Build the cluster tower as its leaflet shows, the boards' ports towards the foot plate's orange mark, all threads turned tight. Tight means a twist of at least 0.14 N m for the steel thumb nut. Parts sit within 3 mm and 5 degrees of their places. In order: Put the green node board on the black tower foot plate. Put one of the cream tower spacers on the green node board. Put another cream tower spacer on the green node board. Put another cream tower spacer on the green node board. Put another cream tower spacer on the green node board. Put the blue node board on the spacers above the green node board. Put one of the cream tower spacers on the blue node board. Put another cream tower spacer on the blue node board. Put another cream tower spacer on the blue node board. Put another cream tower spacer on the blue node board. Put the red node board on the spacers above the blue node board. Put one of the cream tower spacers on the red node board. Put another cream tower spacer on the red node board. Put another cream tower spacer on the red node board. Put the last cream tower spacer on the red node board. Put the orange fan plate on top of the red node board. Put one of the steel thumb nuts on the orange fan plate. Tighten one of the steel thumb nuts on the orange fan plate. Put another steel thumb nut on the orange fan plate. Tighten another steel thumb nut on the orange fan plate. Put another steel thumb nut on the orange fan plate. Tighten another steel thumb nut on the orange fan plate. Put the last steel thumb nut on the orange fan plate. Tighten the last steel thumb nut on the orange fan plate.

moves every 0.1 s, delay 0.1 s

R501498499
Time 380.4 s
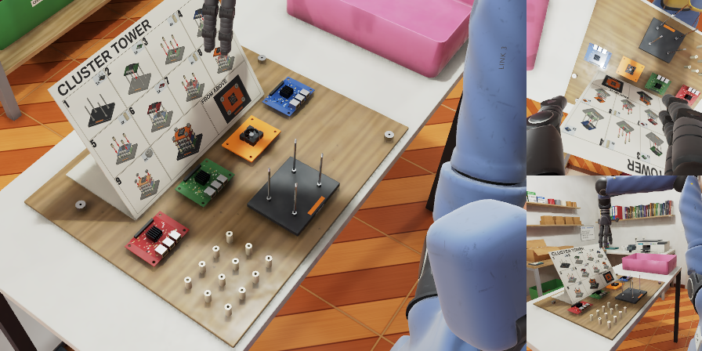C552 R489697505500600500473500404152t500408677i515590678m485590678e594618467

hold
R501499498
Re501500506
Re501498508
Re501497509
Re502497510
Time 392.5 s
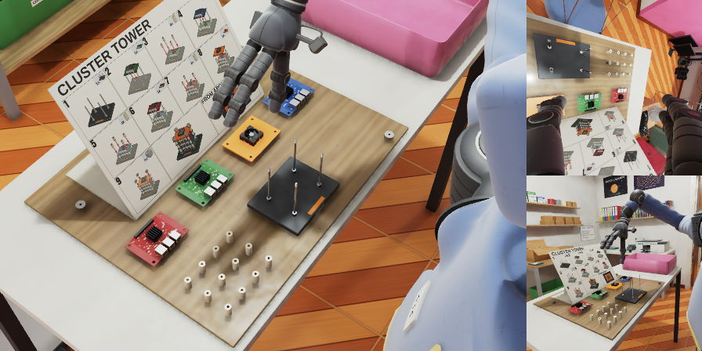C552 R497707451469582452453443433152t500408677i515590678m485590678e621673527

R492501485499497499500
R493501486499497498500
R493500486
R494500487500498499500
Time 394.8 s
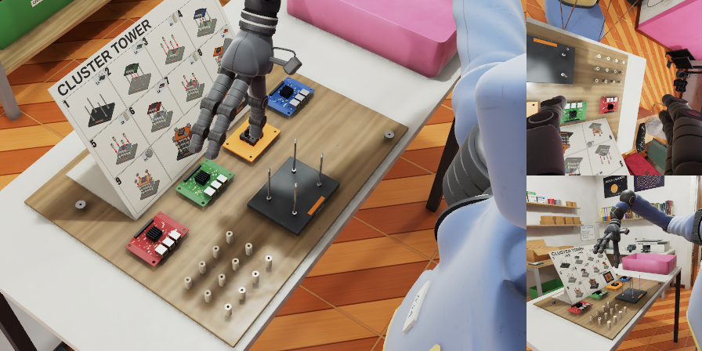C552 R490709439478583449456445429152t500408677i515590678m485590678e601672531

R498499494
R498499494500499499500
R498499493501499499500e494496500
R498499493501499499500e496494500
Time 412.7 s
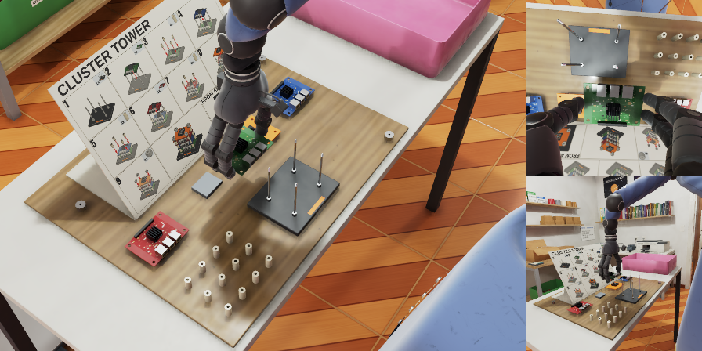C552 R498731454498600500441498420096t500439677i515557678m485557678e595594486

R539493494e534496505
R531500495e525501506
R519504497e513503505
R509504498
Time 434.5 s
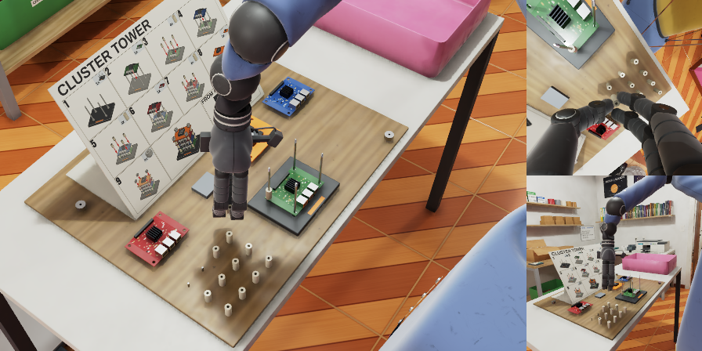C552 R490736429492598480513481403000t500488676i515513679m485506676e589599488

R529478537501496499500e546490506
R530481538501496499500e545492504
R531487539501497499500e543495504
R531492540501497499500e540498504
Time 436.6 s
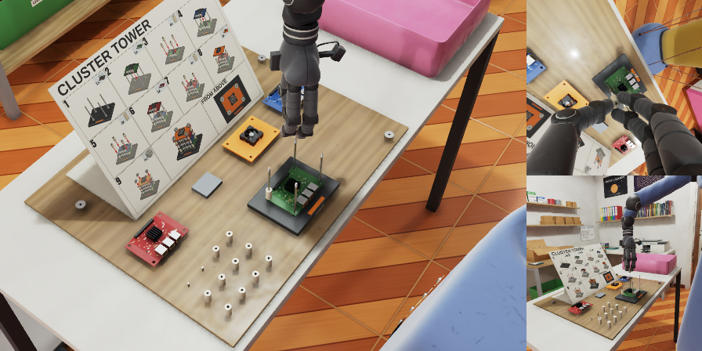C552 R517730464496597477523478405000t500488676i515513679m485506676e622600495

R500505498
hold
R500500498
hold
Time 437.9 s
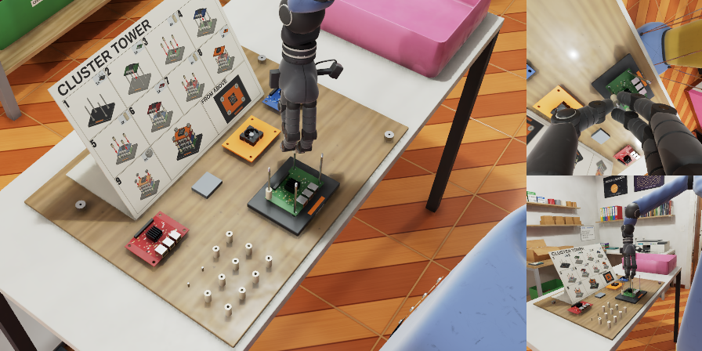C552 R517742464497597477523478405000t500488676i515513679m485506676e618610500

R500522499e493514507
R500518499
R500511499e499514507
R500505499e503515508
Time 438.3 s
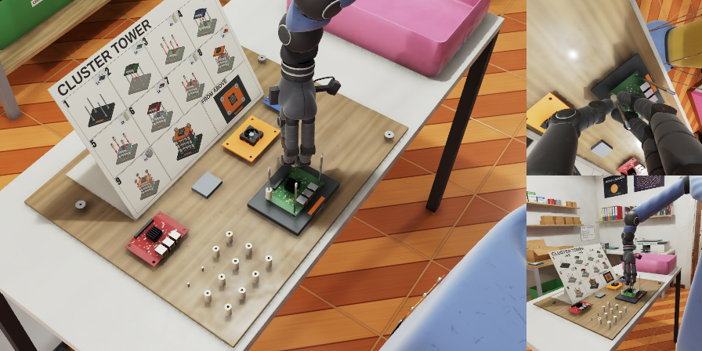C552 R517752463497597477523478405000t500488676i515513679m485506676e615615503

R500501499
Rt500503499
hold
hold
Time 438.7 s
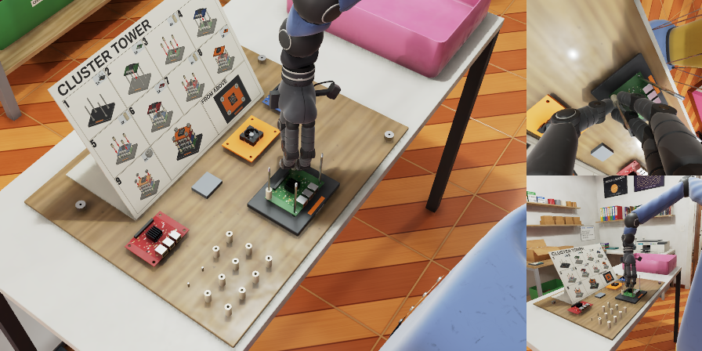C552 R517753463496597477523478405000t500488676i515513679m485506676e616617504

R500498499t500502499i500496498
R500497499t500501500i500500501
R500493499t500499500i500502500m500502500
R500489499t500497500i500502500m500503500
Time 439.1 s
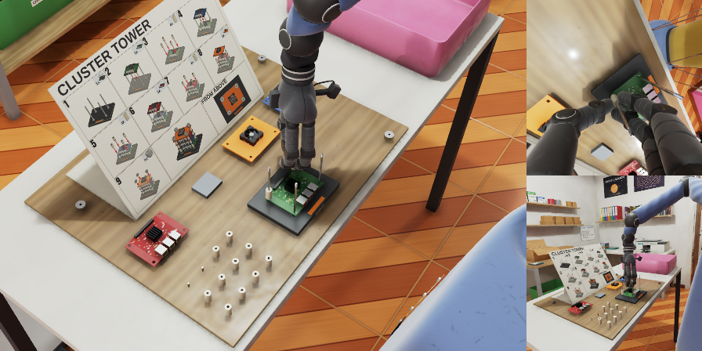C552 R517751464496597477523478405001t500487677i515516679m485506676e616616504

R500480499t500496499i500503499m500505500
R500471498t500492500i500507499m500511501
R500462498t500488500i500510499m500516501e511480490
R499459497m500514501e511478488
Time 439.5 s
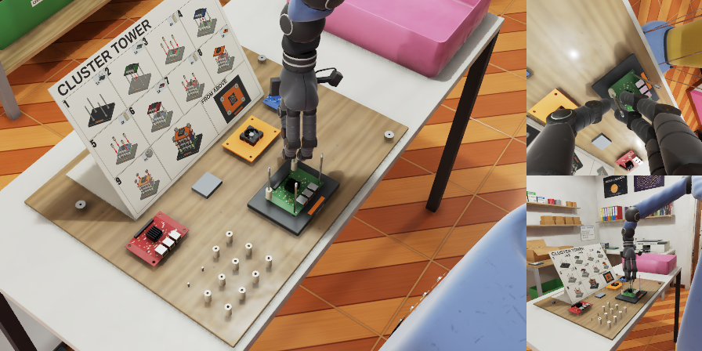C552 R517740464496597477523479405017t500479676i515521678m485516677e620610501

R495461494m500509501e507481489
R491467489500501499500e500485491
R484477479500502499500e489489494
R477486470500503500500e478494495
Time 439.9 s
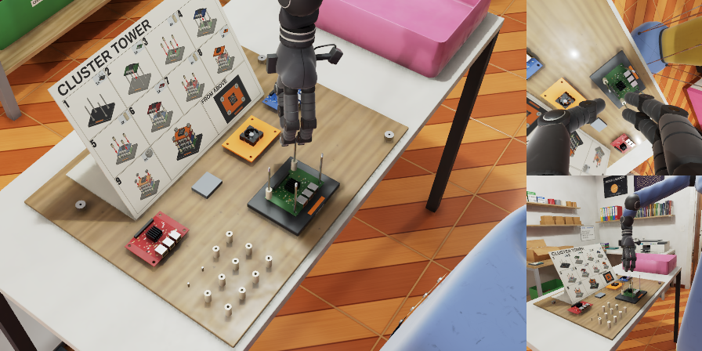C552 R512726457496597477521479405029t500473676i515526678m485525678e620603496

R472498464500503500500e469499497
R471507462500503500500e464505499
R471516461500504501500e461510501
R472522463500504501500
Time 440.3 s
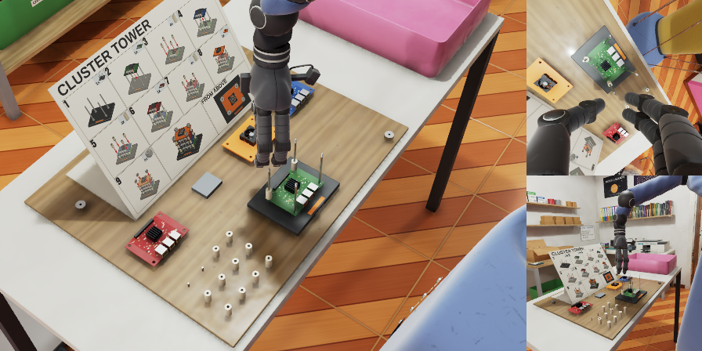C552 R501729444495597478516479404029t500473676i515526678m485525678e603603494

R473526464500504501500
R474529464501504501500
R474530464501504501500e455519497
R474529465500504501500e456519495
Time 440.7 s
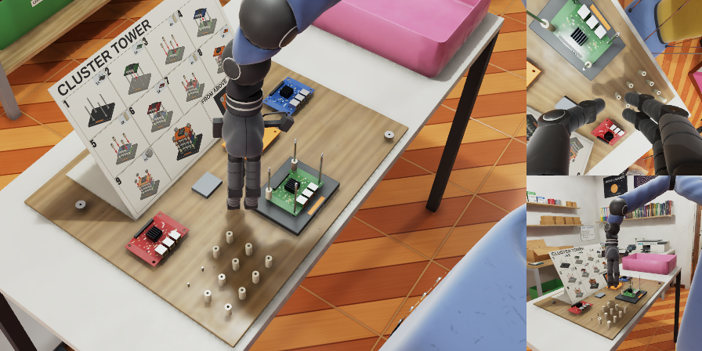C552 R490741429493598480511481403030t500473676i515526678m485525678e583610493

R477526469500504501500e461519495
R480522473500503501500e467518495
R485515481
R491509488501501501500
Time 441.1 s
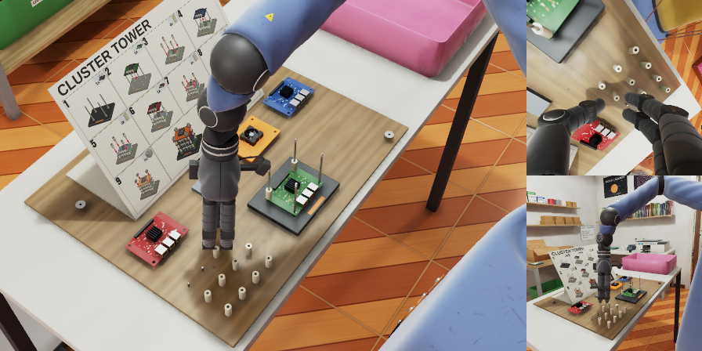C552 R481751418493598480507481402030t500473676i515526678m485525678e568616490

R497504494
R500501497500501501500
R500499499
hold
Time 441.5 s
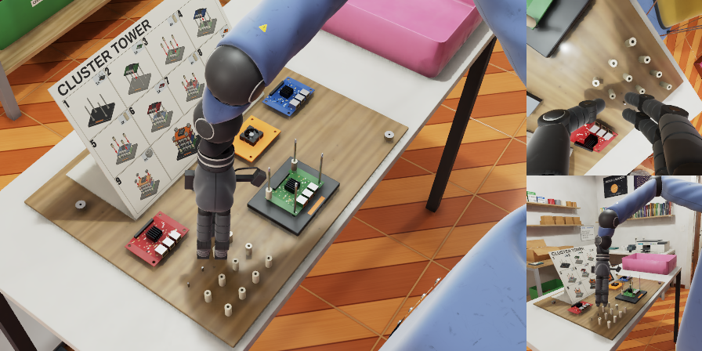C552 R480752417491598481506481402030t500473676i515526678m485525678e566617490

hold
hold
R500501499t500504500i500495500m500495500
R500504499
R500507499t500504500m500495500
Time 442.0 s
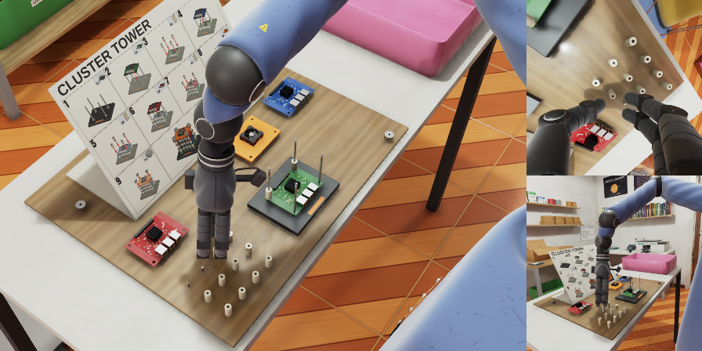C552 R480753417491598481506481402024t500476676i515523678m485522678e566618490

R500510499t500504500i500495500m500495500
R500511499t500504500i500495500m500495500
R500510499t500504500i500495500m500495500
R500506499t500504500i500495500m500495500
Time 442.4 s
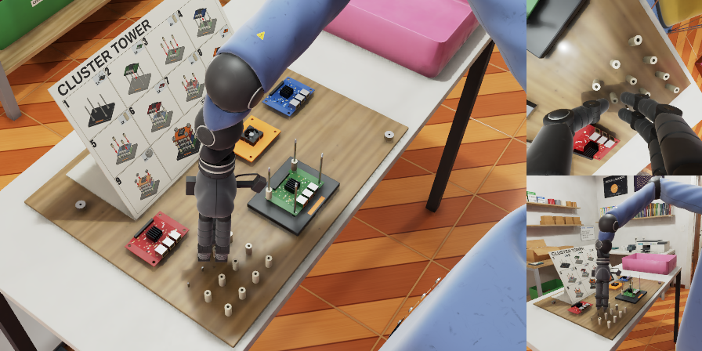C552 R480758417491598481506481402012t500481676i515517678m485516678e564621491

R500503499t500504500i500495500m500495500
Rt500504500i500495500m500495500
Rt500504500i500495500m500495500
Rt500504500i500499500m500495500
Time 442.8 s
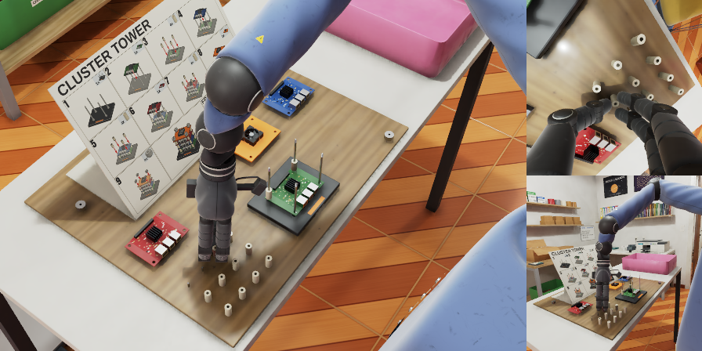C552 R480759417491598481506481402004t500485676i515513678m485511678e564622491

Rt500501499i500498499m500499499
Rt500503498i500496498m500499498
Rt500504498i500494497m500498498
R500498498i500495498
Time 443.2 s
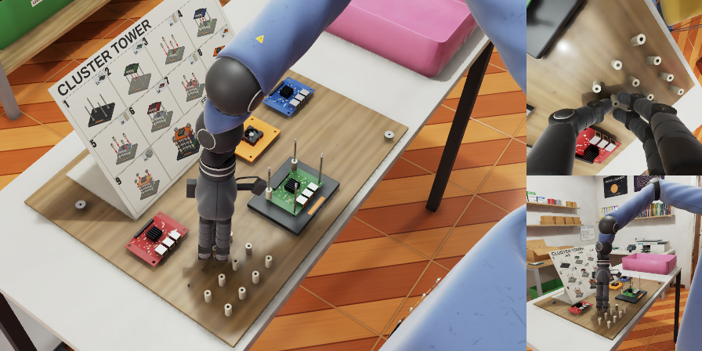C552 R480759417491598481506481402001t500486676i515512678m485508676e564622491

R500496498
R500492499m500499500
R502487500e506491499
R507481503500499500500e514486500
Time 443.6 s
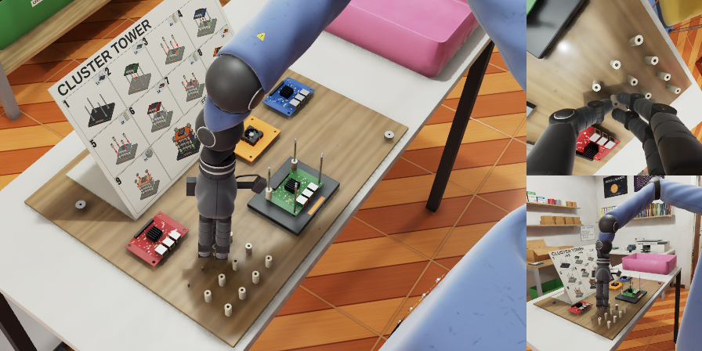C552 R480756417491598481506481402000t500487676i515512678m485506676e565620491

R514476507500497500500e523484503
R524473513500496500500e535483507
R531471517500496500500e543481508
R536471519500495499500e548482508
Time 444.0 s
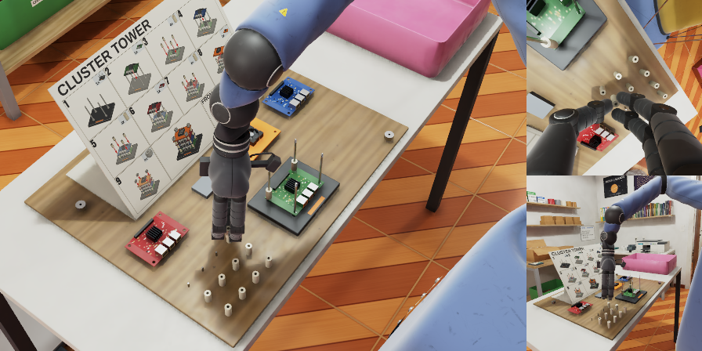C552 R492744423492598480512481402000t500487676i515512678m485506676e580611493

R537471520500495499500e550483507
R538472520500495499500e552484505
R537472520500494499500e551485503
R534474518500494499500e547487501
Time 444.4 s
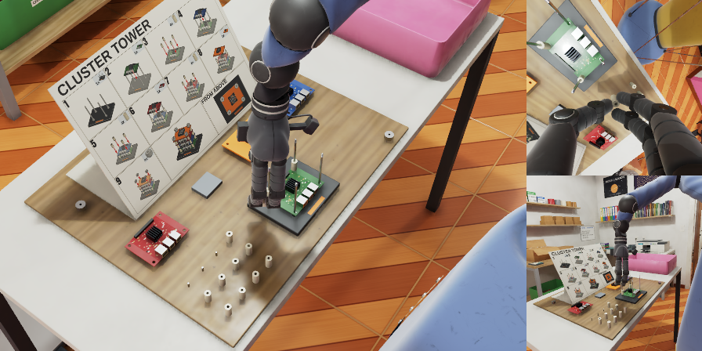C552 R507733431493598480519481404000t500487676i515512678m485506676e602604495

R528477515500496499500
R520484510500497499500
R512490506
R505495502
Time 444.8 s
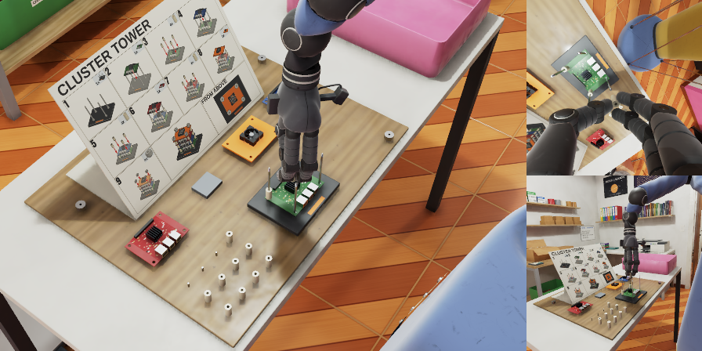C552 R516726437494598479523481405000t500487676i515512678m485506676e616601495

hold
hold
hold
hold
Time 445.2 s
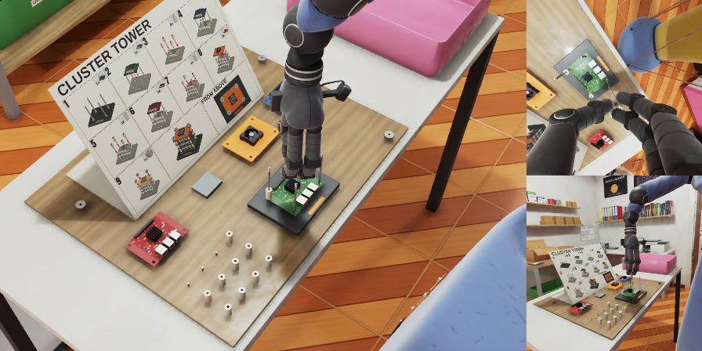C552 R516726437495598479523481405000t500487676i515512678m485506676e616601495

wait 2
R500501499
R501504499
R501507499500499501500
R501508499
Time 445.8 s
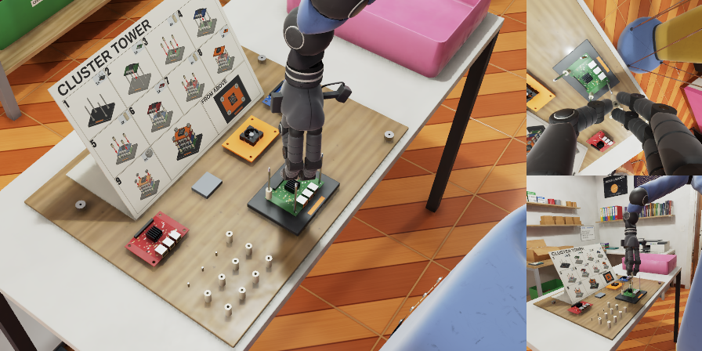C552 R517728437494598479523481405000t500487676i515512678m485506676e616602495

R501508499501500501500
R500507499
R500505498
R500503499e501502501
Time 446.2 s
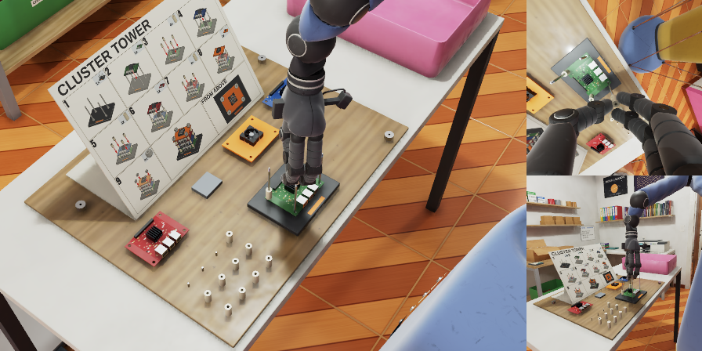C552 R517731437493598480524482405000t500487676i515512678m485506676e615604497

Re502500500
hold
hold
hold
R499500498
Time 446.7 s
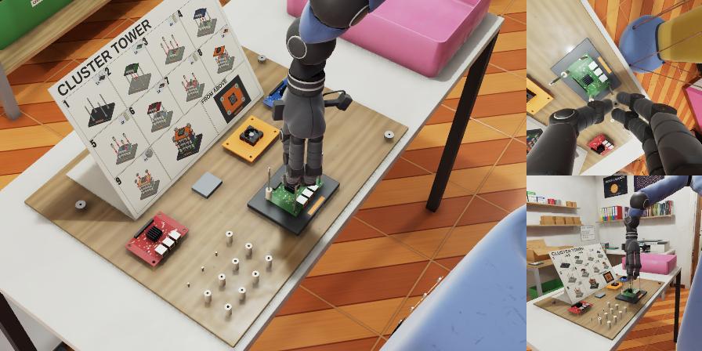C552 R517732437493598480524482405000t500487676i515512678m485506676e615603496

R499503498
R500509498
R500515499
R500520499
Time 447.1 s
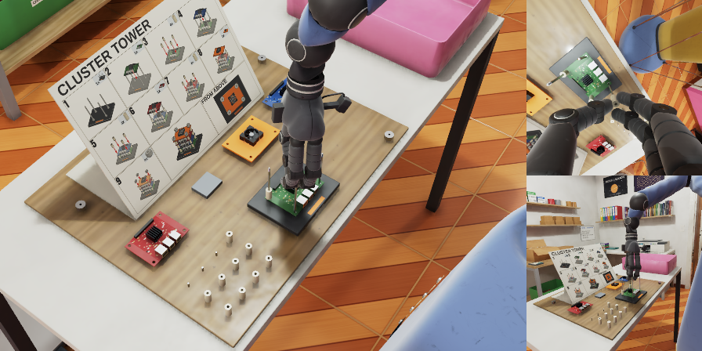C552 R517735437494598480524482405000t500487676i515512678m485506676e613606498

R500524499e493515509
R500526499e492516509
R500525499e492516508
R500522499e494514508
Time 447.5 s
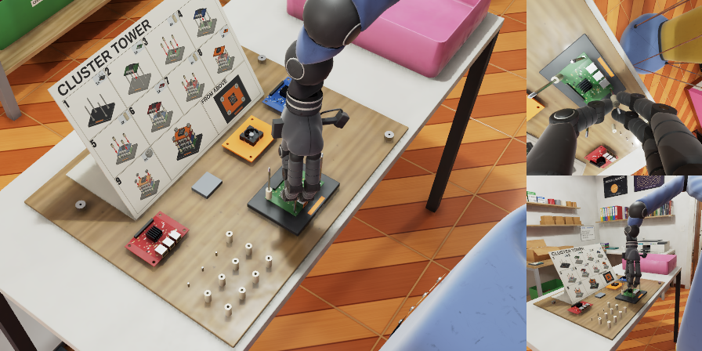C552 R517745437494598479524481405000t500487676i515513678m485506676e608612501

R501518499
R501511499
R500505499
Ri500494498
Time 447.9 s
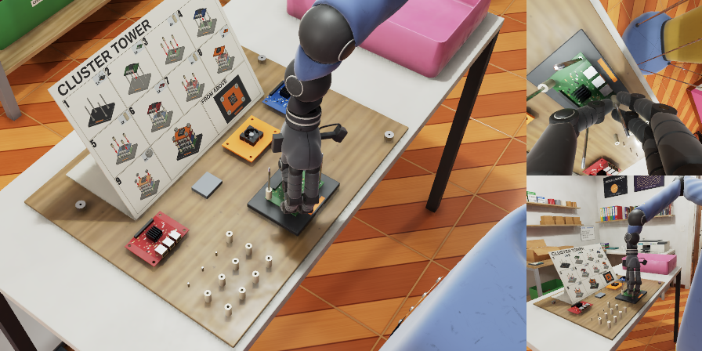C552 R517752437494598479524482405000t500487676i515513678m485506676e606616502

hold
R500499499
hold
Rt500502499i500495498
R500498499t500501500i500498500
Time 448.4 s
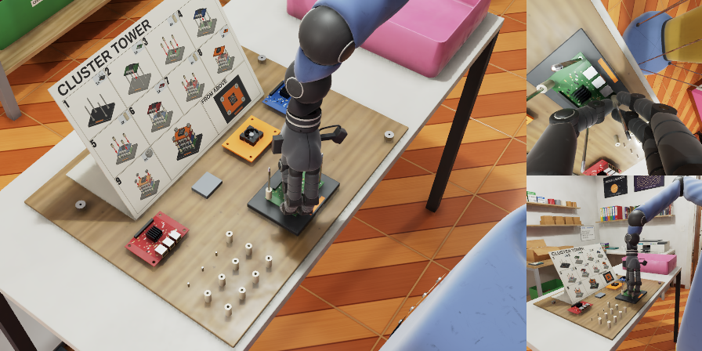C552 R517753437493598480524482405000t500487676i515513678m485506676e606616502

R500497499t500499500i500501500m500501500
R500494499t500498500i500502500m500503500
R500489499t500496500i500503499m500504500
R500480499t500495500i500504500m500505500
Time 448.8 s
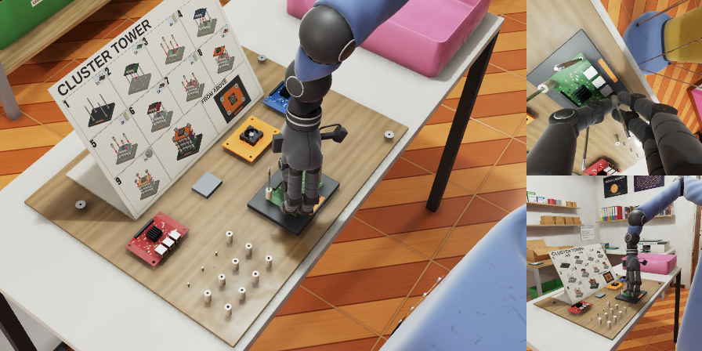C552 R517751437493598480524482405003t500486676i515515678m485508676e607615502

R499471498t500488500i500511500m500515501e514484494
R499462498t500490500m500515501e517478490
R498458498m500512502e518477489
R494460496500501500500t500498501e512480489
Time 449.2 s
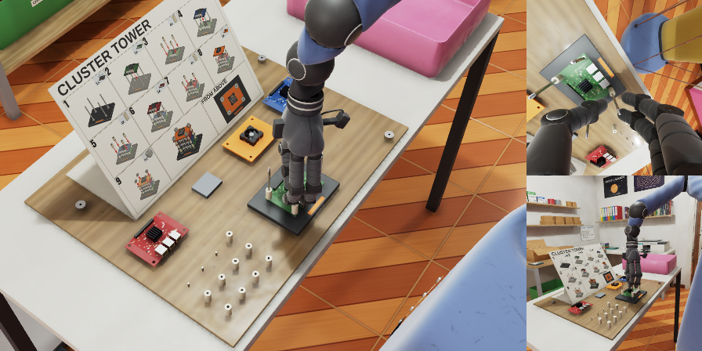C552 R517738437493598480524482405026t500474676i515524678m485522677e613606498

R487468494t500499501e501484491
R477482490499503499500m500501500e483492493
R469497487499504499500e469500495
R465514485500505499500
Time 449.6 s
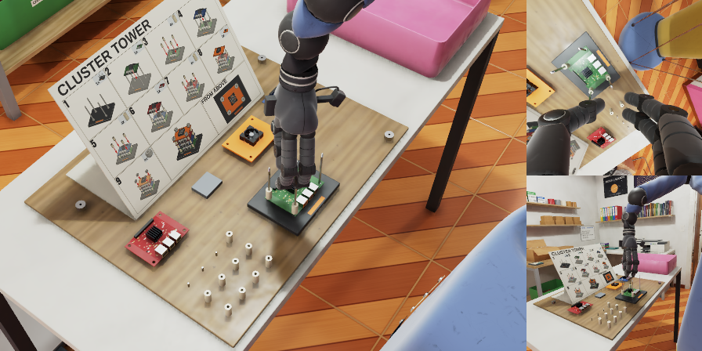C552 R508728434493598480520481404030t500473677i515526678m485525678e607601494

R465527485500505500500
R467535485500506500500
R469538486500506500500e455525502
R473537488500505500500e460524501
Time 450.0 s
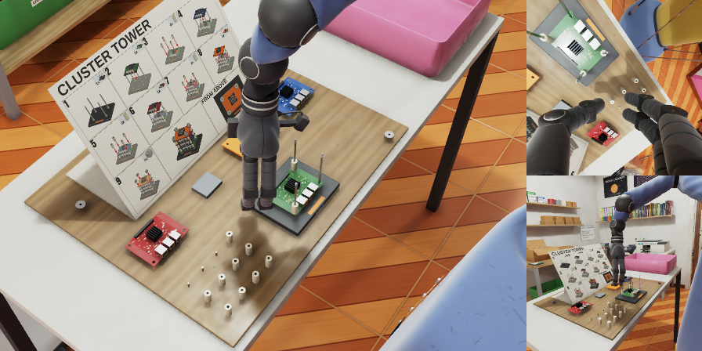C552 R495739429493598480513481403030t500473677i515526678m485525678e586609494

R477532489501505501500
R484522492
R491513495500502501500
R496505497
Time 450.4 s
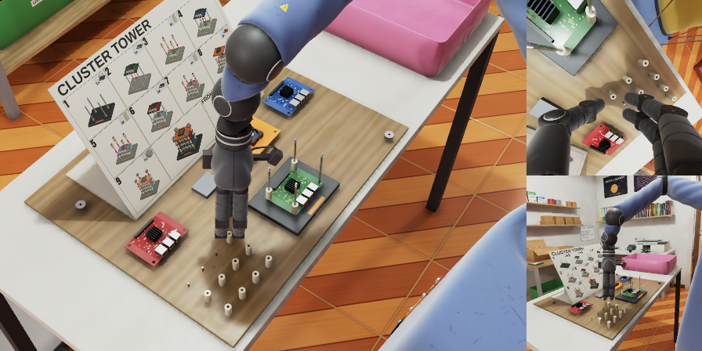C552 R486751425492598481507481402030t500473677i515526678m485525678e575616494

hold
hold
hold
hold
R500502499t500506500i500495500m500495500
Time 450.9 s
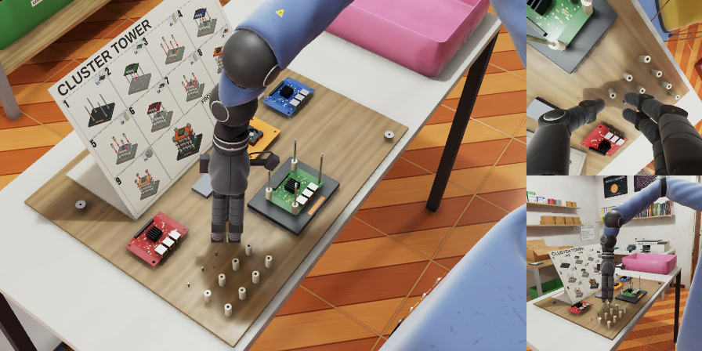C552 R486752425491598480507481402030t500473677i515526678m485525678e575617494

R500504499
R500507499t500506500i500495500m500495500
R500510499t500506500i500495500m500495500
R501511499t500506500i500495500m500495500
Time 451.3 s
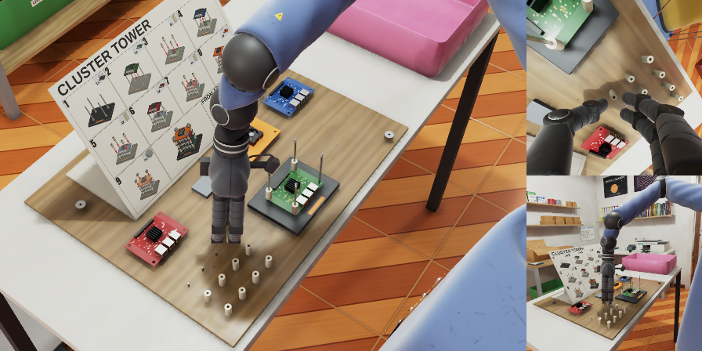C552 R486756425491598480507481402017t500480677i515520678m485520678e574619495

R500510499t500506500i500495500m500495500
R500506499t500506500i500495500m500495500
R500502498t500506500i500495500m500495500e498500499
R500500498t500506500i500495500m500495500e499497498
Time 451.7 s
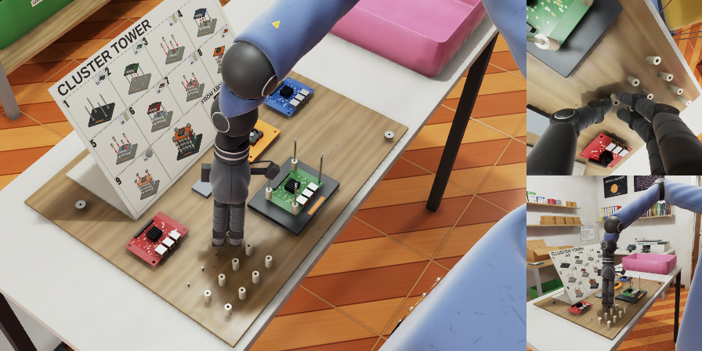C552 R486759425491598480507481402004t500487677i515515679m485514678e573621495

Rt500500499i500499500m500495500e500501500
Rm500495500
Rt500505498i500496498m500499499
Rt500508498i500494498m500498499
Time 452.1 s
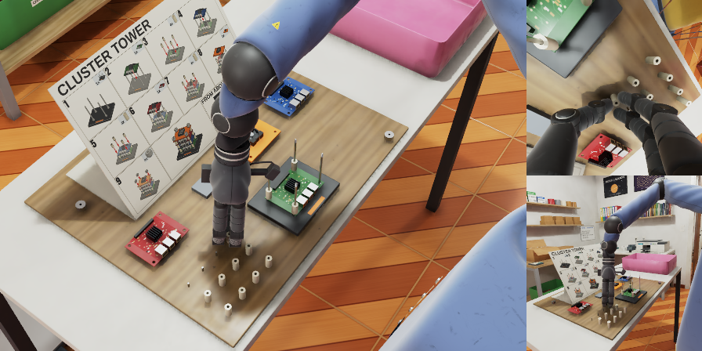C552 R486759425491598480507481402001t500488677i515514679m485509678e572621495

Rt500508498m500499499
R500497499t500506498m500500499
R500494499
R502487500i500493497
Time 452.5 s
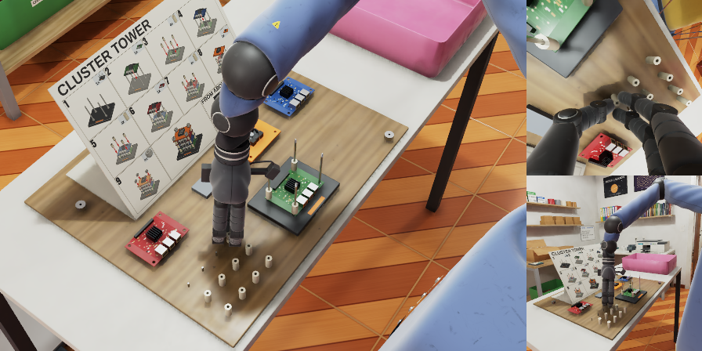C552 R486758425491598480507481402000t500490677i515515679m485508677e573620495

R506480502501499500500
R511472506501498500500m500499500
R516465509500497500500t500504499i500493498m500500501e530478500
R519459512500497500500i500494498e537474499
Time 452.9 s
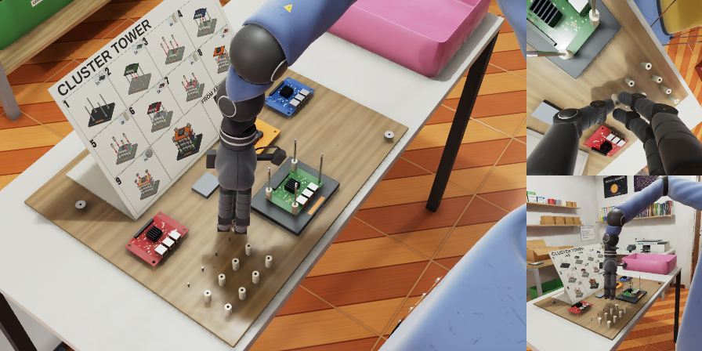C552 R490747428491598481509482402000t500490677i515515679m485508677e582613495

R521456514500496499500i500493498e541475499
R524459516500496499500t500505498m500499500e543478499
R527464518500496499500i500492497m500499499e545481499
R532474521500496499500t500506497e546488502
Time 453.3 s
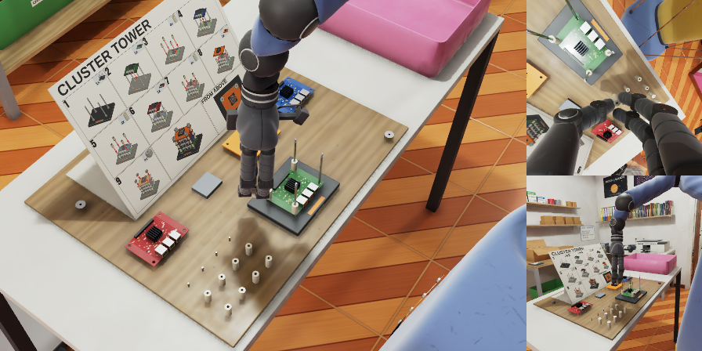C552 R501730435492598481514482403000t500490677i515515679m485508677e601602494

R536484524500496499500m500499499e547495504
R540492526500496499500e549500505
R542498528500496499500e549503505
R539499525500496499500e545504504
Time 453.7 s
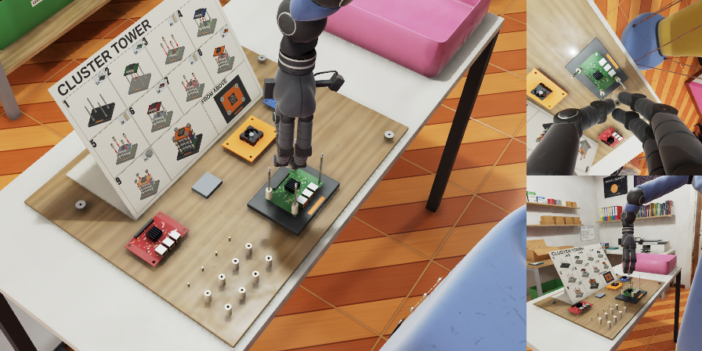C552 R518726446493598480520481404000t500490677i515515679m485507676e622601495

R533499522500497499500e537505503
R523500515501498499500e526504501
R514500508e515502500
R505499503t500504498i500493497m500501500
